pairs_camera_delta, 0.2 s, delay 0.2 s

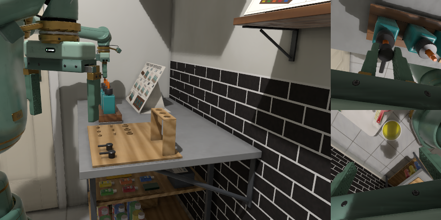R -182 2 473, -3 97 23, -96 -10 27, 110. L -333 -193 1453, -2 97 24, 31 23 -92, 25. Base. Camera 375, 3 -97 -23

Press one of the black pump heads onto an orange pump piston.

R: position x=+0 y=+0 z=+0 | L: position x=+0 y=+16 z=+3 rotation rx=+0.1 ry=+0.0 rz=-0.1 grip=-10 | base forward=+0 left=+0 turn_left=+0.0
